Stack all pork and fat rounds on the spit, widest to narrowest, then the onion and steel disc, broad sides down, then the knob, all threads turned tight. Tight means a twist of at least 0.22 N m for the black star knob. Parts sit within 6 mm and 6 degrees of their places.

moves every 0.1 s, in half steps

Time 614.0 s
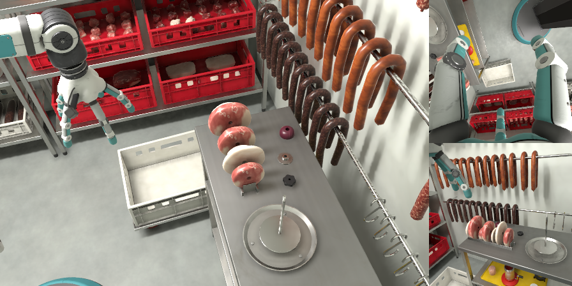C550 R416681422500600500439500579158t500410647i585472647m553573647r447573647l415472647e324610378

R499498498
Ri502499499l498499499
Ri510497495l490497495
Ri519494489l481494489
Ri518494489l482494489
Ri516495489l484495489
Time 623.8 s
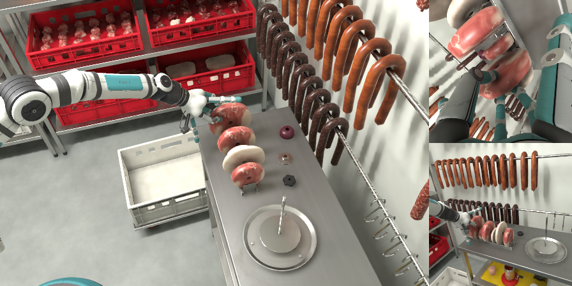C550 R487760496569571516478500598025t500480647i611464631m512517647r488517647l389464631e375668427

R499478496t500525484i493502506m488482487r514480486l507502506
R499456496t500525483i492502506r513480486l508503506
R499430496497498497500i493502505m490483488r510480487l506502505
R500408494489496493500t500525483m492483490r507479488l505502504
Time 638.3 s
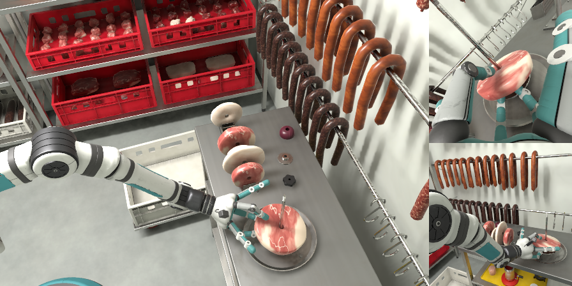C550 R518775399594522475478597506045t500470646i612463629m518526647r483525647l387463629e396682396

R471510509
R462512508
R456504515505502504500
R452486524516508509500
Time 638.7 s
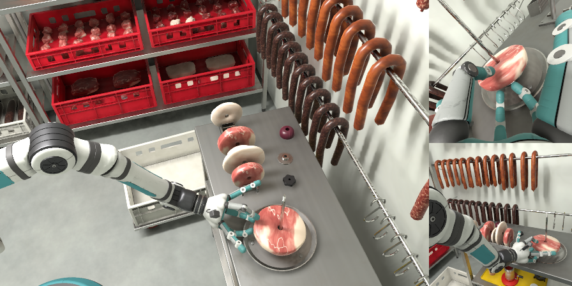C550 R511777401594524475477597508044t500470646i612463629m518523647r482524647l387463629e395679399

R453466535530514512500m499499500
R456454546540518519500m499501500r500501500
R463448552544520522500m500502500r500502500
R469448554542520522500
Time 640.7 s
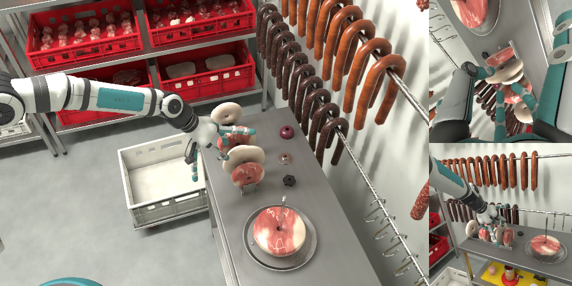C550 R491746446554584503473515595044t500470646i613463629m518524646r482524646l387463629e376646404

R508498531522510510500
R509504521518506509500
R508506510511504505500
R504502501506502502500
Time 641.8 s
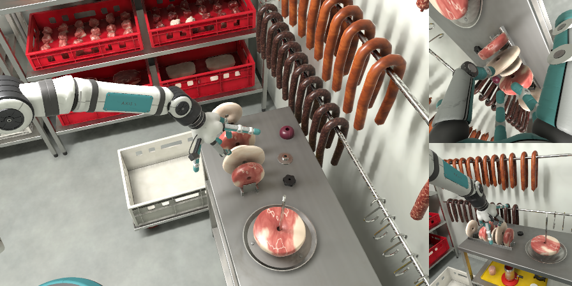C550 R494747452549586511478500598044t500470646i613463629m518524646r482524646l387463629e379650405

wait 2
R499498498
hold
R501500496t500501500m499500500
R509516496t500505500m497497500r503497500
R519532497
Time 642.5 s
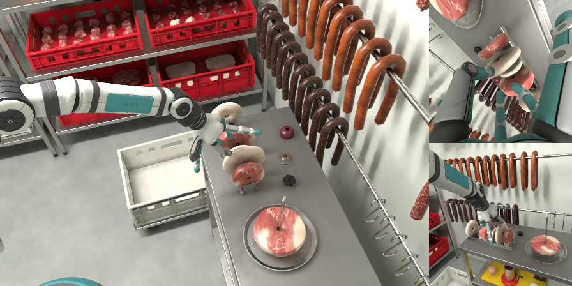C550 R495749452549586511478500598043t500471646i613463629m517524646r482524646l387463629e380652405

R523540500t500504500m498497500
R520536501t500501500m500499500r500500501
R518532503t500505498i498501502m498496499r502497499l502501502
R514526502t500501500i500501500m500499500r500499500l501500500
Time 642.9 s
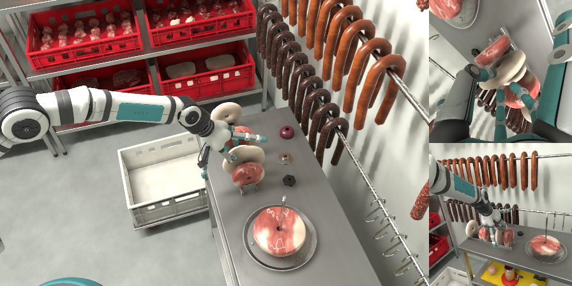C550 R500757452549587511478500598035t500476646i612463629m515521646r484521647l387463629e385660406

R508514500t500502499m499499499r501498499
Rt500505498i497501503m497496498r503495498l503501503
Rt500499500i501499500m500501500r500501500l498500499
Rt500503499i499500501m498498499r502498499l501500501
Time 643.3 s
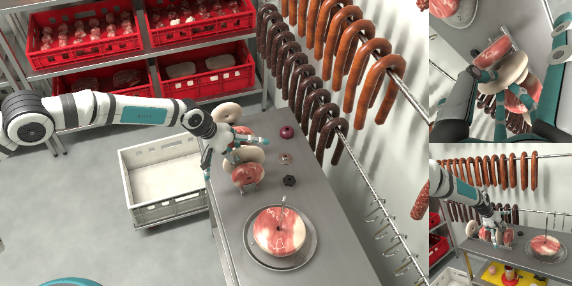C550 R501759452549586511478500598028t500480645i611464631m513518645r487518645l389464630e386662406

Rt500497502i502499498m501502502r499502502l499500499
Rt500502501i501500499m499499501r501498501
Rm499498501r501498501
Rt500504500m498497500r503496500
Rt500504500m498497500r503496500
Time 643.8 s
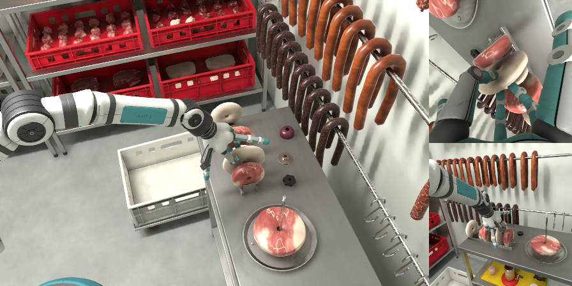C550 R501759452549586511478500598026t500481646i612464629m513517646r487517647l388464630e386662406

Rm498497500r503496500
Rt500504500m498497500r503496500
Rt500504500m497497500r503496500
Rm497496500r503496500
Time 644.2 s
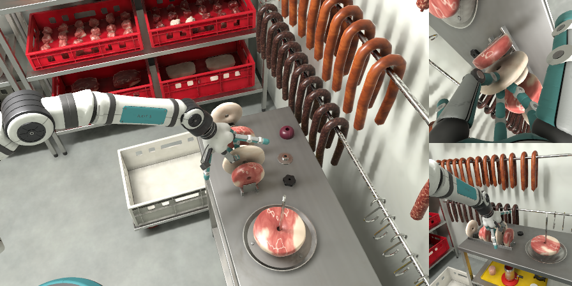C550 R501759452549586511478500598017t500485646i612464629m510514646r490513647l388464630e386662406

Rt500499500r500499499
Rm497496500r500500499
Rt500505497m498497498r504495497
Rt500516491i496501504m493490493r509488492l504501503
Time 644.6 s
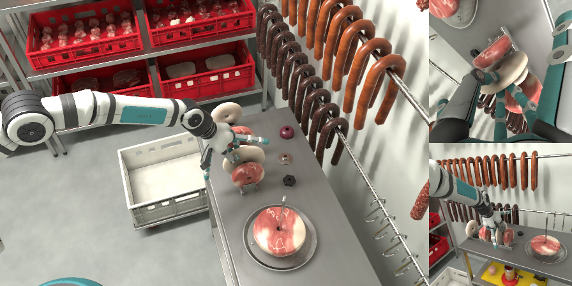C550 R501759452549586511478500598014t500484646i612464629m508512647r491512646l388464630e386662406

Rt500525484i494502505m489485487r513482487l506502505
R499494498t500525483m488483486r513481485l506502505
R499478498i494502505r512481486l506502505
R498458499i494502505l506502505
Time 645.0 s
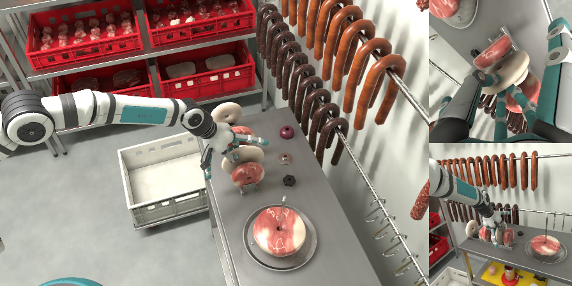C550 R501758452549587511478500598009t500488645i606466634m507511645r494511646l394466635e385662406

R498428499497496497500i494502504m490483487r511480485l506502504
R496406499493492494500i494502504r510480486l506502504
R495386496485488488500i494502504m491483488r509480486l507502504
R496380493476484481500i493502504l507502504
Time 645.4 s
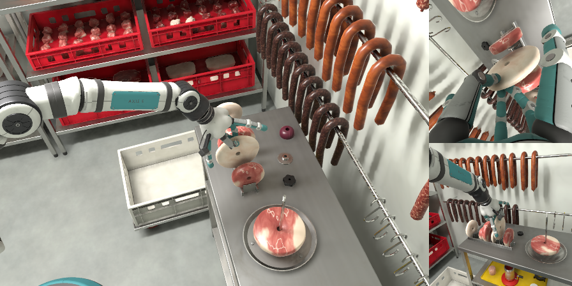C550 R501740452552585509473507596009t500487645i600468639m506510645r495510645l401468640e381652405

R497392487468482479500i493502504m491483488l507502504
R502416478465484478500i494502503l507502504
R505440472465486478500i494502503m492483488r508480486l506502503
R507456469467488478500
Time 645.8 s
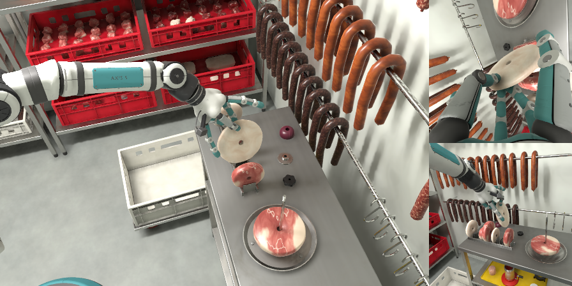C550 R502721448565576496464535587009t500487645i592470644m506510645r495510645l409470644e374644405

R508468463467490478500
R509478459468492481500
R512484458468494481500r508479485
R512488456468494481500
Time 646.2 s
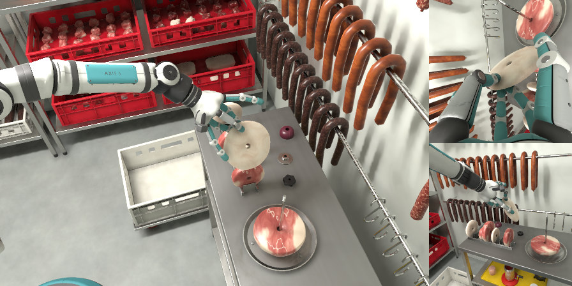C550 R504716439576563484466559573008t500487645i589471645m506510645r494510645l411471645e372641404

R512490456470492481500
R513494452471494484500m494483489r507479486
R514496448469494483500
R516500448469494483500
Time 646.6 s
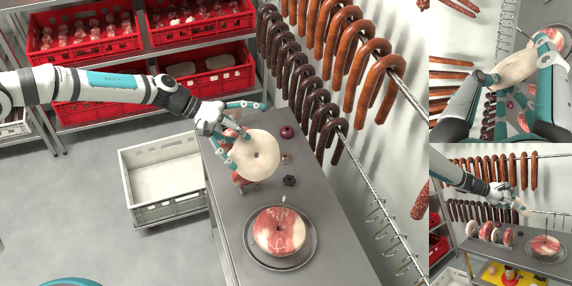C550 R508715429584549476471577556008t500487646i589471645m506510645r494510645l411471645e372641403

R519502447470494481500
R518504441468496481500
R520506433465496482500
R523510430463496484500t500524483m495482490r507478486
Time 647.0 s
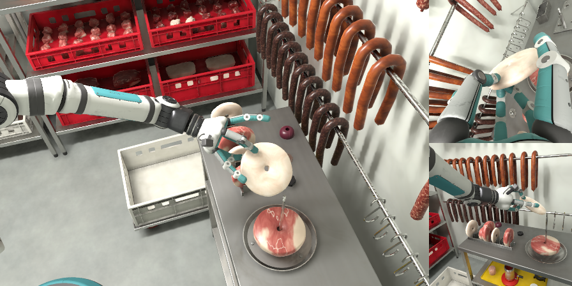C550 R513716417590531470480591535008t500487646i589471645m506510645r494509645l411471645e376643400

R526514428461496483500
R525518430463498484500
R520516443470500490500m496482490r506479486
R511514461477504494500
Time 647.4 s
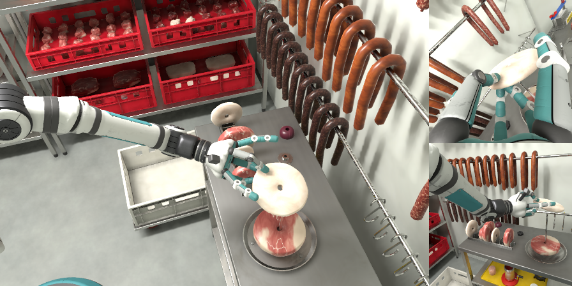C550 R518719402593514465488599510008t500486646i589471645m506510645r494509645l411471645e382650397

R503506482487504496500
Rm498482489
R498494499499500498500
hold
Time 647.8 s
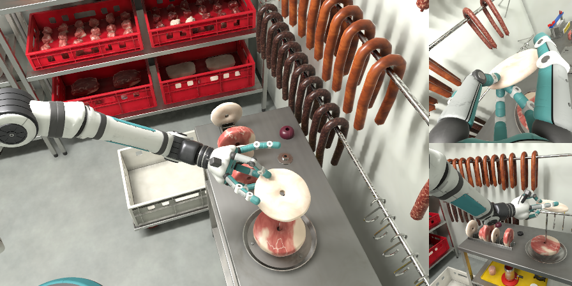C550 R519720400592511463490599504008t500486646i589471645m506510645r494509645l411471645e384652397

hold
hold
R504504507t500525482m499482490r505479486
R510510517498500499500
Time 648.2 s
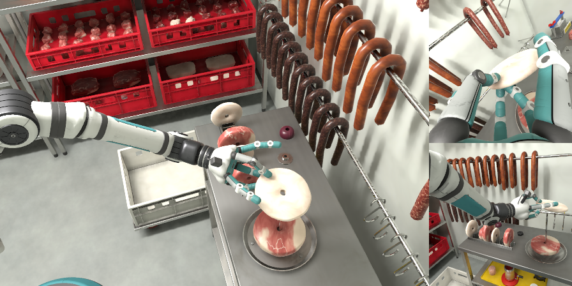C550 R520721401592510463490599504008t500486646i589471645m506510645r494509645l411471645e384653397

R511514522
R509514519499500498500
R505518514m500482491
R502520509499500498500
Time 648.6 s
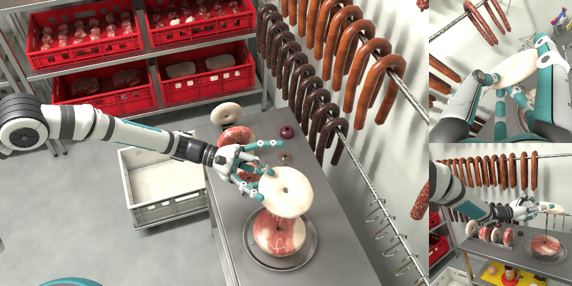C550 R522725405592510463491600503008t500486646i589471645m506510645r494509645l411471645e386658400

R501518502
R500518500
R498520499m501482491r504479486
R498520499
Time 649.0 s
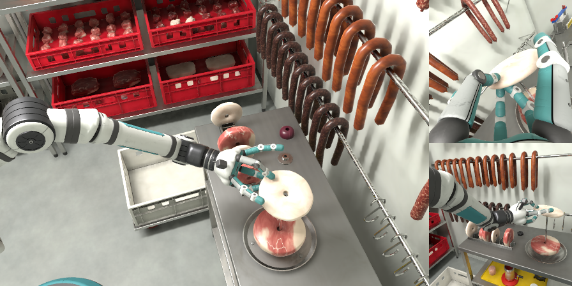C550 R523731406592509463491600503008t500486646i589471645m506510645r494509645l411471645e388663401

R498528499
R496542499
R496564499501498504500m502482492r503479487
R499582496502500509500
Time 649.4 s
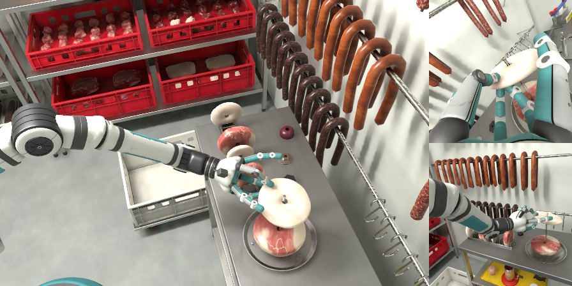C550 R522742406592511464489599504008t500486646i589471645m506509645r494508645l411471645e390668401

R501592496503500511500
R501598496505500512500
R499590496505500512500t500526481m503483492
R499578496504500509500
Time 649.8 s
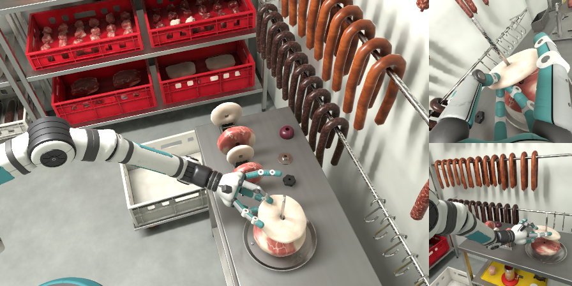C550 R522762406591521464480598507008t500486646i589471645m506509645r493508645l411471645e393680402

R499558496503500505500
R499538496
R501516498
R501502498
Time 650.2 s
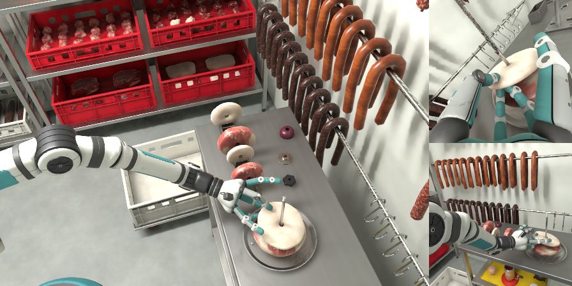C550 R522770406591522464479597508008t500486646i589471645m506509645r494508645l411471645e395687402

hold
Rm504483492r502479487
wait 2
R499498498t500514492m500492497r503491495
R497500497t500499500m499500500r500499500
R494500498m500501500r499500500
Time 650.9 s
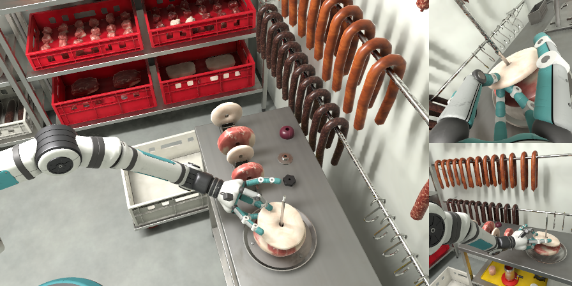C550 R522770406591522464479598508009t500485646i589471645m506510645r493509645l411471645e395687402

R492500500m501500500r499500500
R487500503t500500499m501500499r500500499
R477500508m502500499r500500499
R468500512t500496499i502500499m504503499r497503499l498499499
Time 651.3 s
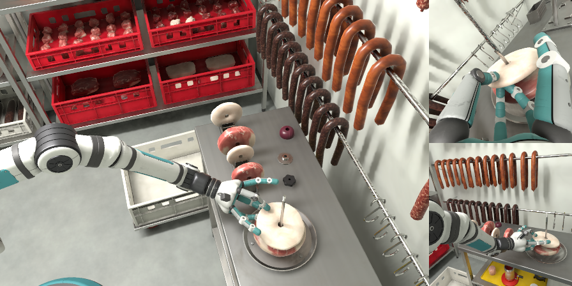C550 R520771407591522464479597508014t500483646i589471645m507512645r492511646l411471645e394686403

R458502516504500501500t500491500i512496493m507507500r493509500l488496494
R446498523512504508500t500488500i516495491m510512500r491513500l484495491
R436488530523508513500t500490500i515495490m511513500r492511501l482494488
R433474542535512516500t500494500i512496491m506507501l487496490
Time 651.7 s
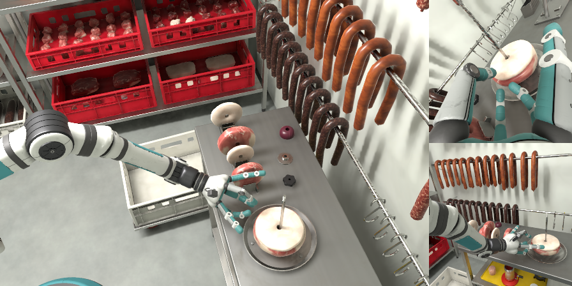C550 R509771412589530464475595517038t500472646i604466637m516522645r485521645l397467637e391676407

R434464550542516520500m502502501r498503501
R443458555542516522500i508497493l495498495
R455458556538514521500
R467458553535514518500
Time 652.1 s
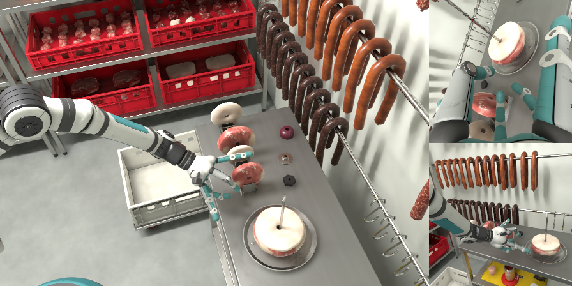C550 R497763423579552467466582546045t500470646i610464632m518525646r482524646l389464630e383660410

R474460551533512517500
R480464550529512514500i501500499
R482466549527512514500l499500500
R484468550527510514500
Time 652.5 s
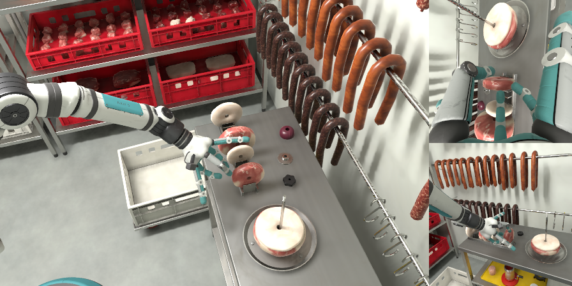C550 R492756435570566473463565566044t500470646i612464630m518524646r482524646l387463629e378652411

R489470549527510514500i502499498
R490472551527510514500
R493474554527510514500i502499498
R495476555528512512500
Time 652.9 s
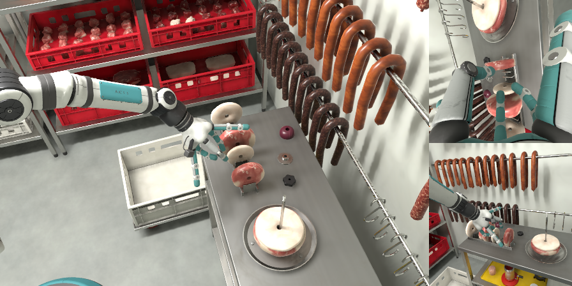C550 R489751447561577483463547580044t500470646i613463629m518524646r482524646l387463629e376651411

R497480557530512512500
R497484563531514515500
R500486566533514515500
R504494569533514515500
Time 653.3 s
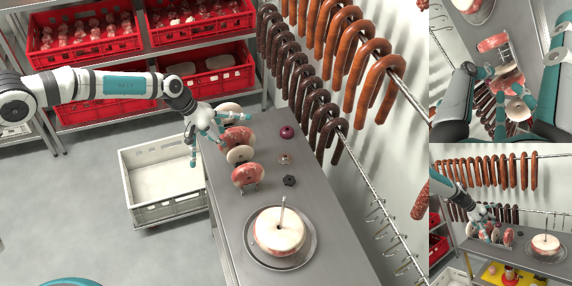C550 R489748463551586497470520593044t500470646i613463629m518524646r482524646l387463629e378656414

R505502564534514513500
R507508552528512510500
R507510533521510508500
R504508516513506504500
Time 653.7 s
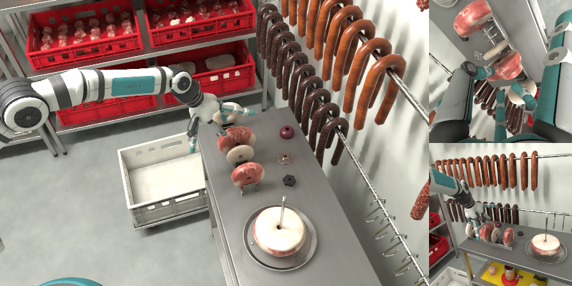C550 R491749473545589508477502597044t500470646i613463629m518524646r482524646l387463629e380662416

hold
hold
hold
hold
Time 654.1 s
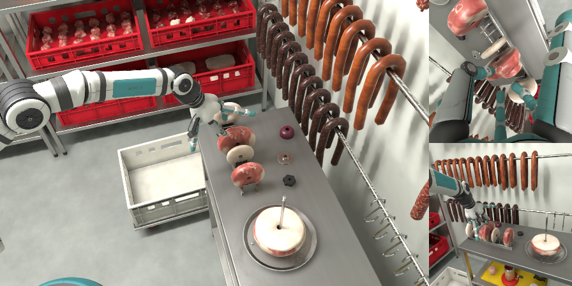C550 R491750474545589510478500597044t500470646i613463629m518524646r482524646l387463629e381662415

R508516500t500499500m500501500r499501500
R518534501
R520544501499500502500
R518538501
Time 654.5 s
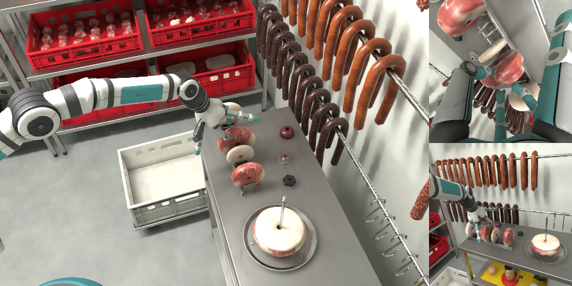C550 R494757475544589510478500597046t500469646i613463629m518525646r482525646l387463629e383670417

R516532500
R513526499
R506516500
hold
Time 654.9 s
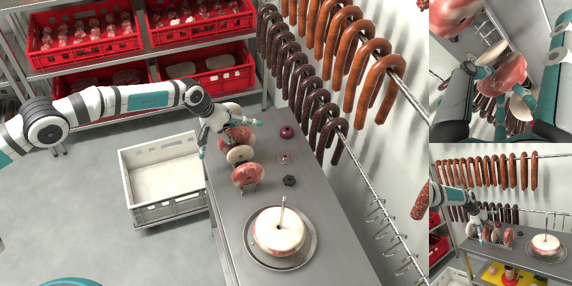C550 R497763475544589510478500597046t500469646i613463629m518525646r482525646l387463629e386678417

hold
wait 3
Rt500503500m499498500r502498500
Rt500506500m497495500r504495500
Rt500509500m495493500r506492500
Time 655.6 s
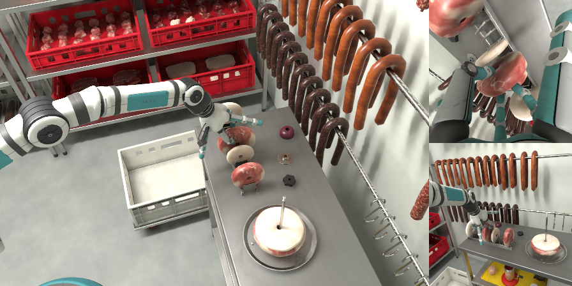C550 R497762475544589510478500597042t500471646i613463629m517524646r483524647l387463629e386678417

Rt500511500m494491500r507491500
Rt500511500m493491500r507491500
Rt500502499m499499499r502498499
Rt500510493i498501502m495493495r505491494l503501503
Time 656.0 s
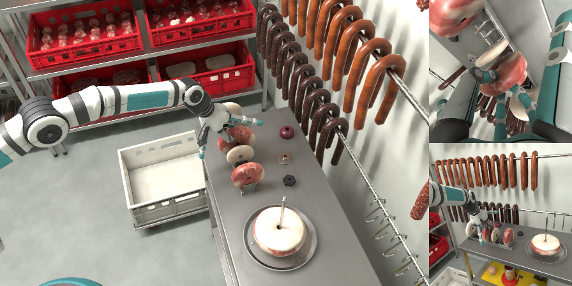C550 R497762475544589510478500597026t500479648i613463629m512517647r488517648l387463629e386678417

Rt500519486i495502505m491486489r510484488l506502505
R499488498t500523484i493503506m489483488r512482486l506502505
R499468498i493502506l506502505
R499442498499500498500t500522486i494502505m490484490r511482488l506502505
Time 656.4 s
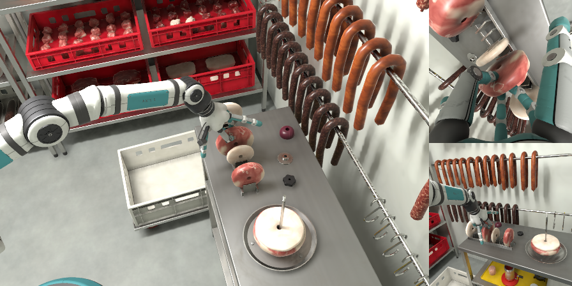C550 R497760475544589510478500597021t500481644i607466635m510516644r491516645l393465634e385677417

R497420497495500496500i494502505r508482489l506502505
R491406493483498495500i494502505m492484490r507481489l506502504
R487400488467496493500l506502504
R485412479455494490500
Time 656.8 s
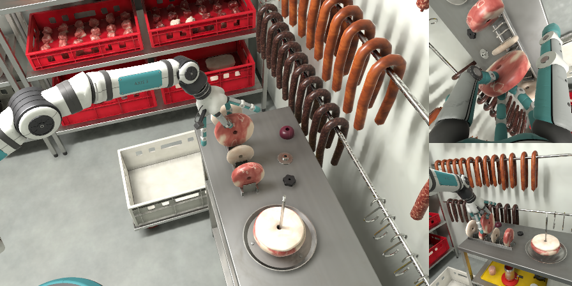C550 R496742474547588499476513596021t500481645i601467640m510516644r491516645l400468640e382670419

R486434467448494486500m493484491r507481489l506502503
R493452457442492484500
R500462446442490486500r506481489l505502503
R507472436442488486500l505502503
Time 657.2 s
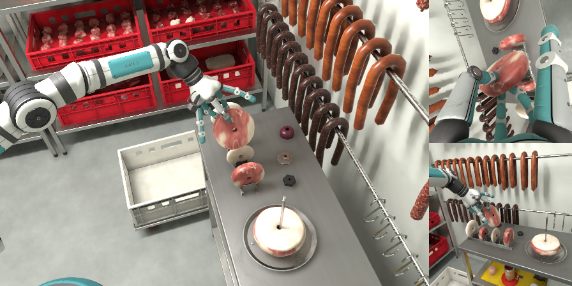C550 R495731465556577469473552581021t500481645i600468640m510515644r491515645l406470643e379669423

R512476427444486485500
R515480421448486484500
R521480417450486484500m495484491r506481489l501500500
R526482412454484485500
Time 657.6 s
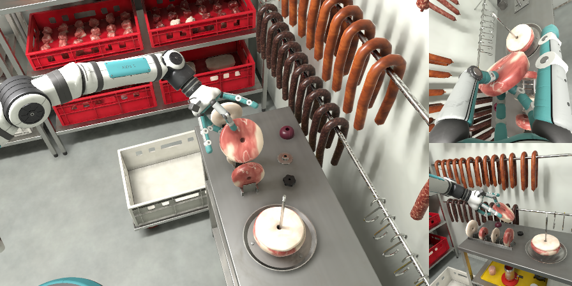C550 R499726448568554450474581552021t500481645i600468640m510515644r491515645l410471645e378664421

R532484407458484486500
R534484406464484486500t500523485m495483491r505481489l501500500
R537482404469484485500
R539482405473484484500
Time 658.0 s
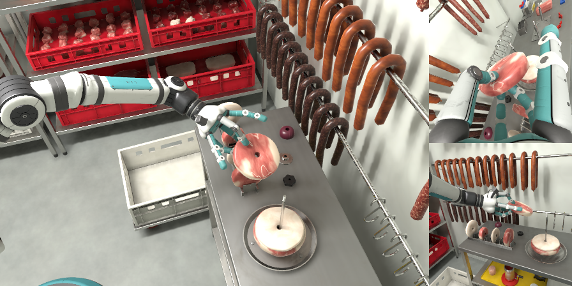C550 R508723428578533447477594525021t500481645i600468640m510515644r491515645l411471645e379658413

R541484405478484483500
R540486407480486484500m497483491r504480489
R539486411483488485500
R533490426489488487500
